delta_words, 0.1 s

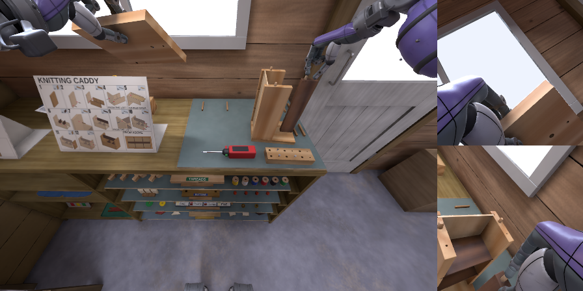R 306 202 492, -2 100 4, -48 -4 87, 6, tips 15 31 125, 16 60 125, 6 44 74, -10 40 66. L -198 67 373, 21 64 74, -18 76 -62, 12, tips 16 -33 125, 22 -60 125, 5 -59 124, -11 -43 56. Base. Head 1 49. Camera 501, 0 75 66, 100 0 0

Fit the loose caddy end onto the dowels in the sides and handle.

R right 1 down 15 near 2 tipnear 2 tipright 1 open 2t500499500i499504502m500500499r500500500 L right 1 up 1 away 2 tipaway 0 close 12t503463483i499516494m500518490r500500500 B500500500
